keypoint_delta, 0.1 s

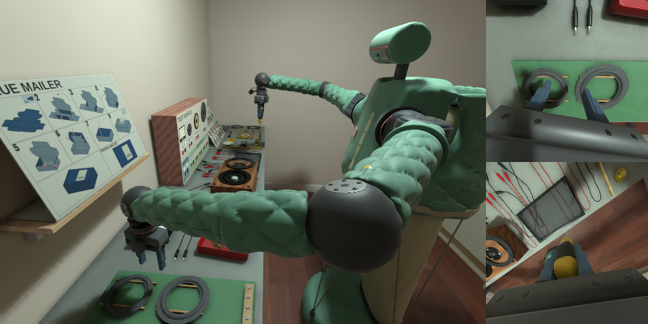R 116 305 1482, 0 100 -1, 46 1 89, 29. L -264 543 506, 0 100 1, 95 0 -31, 59. Base. Camera 1443, 0 40 92, 100 -1 0

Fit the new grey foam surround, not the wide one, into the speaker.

R500500500504499508495499491 L472518467499499502497499495 B500500500
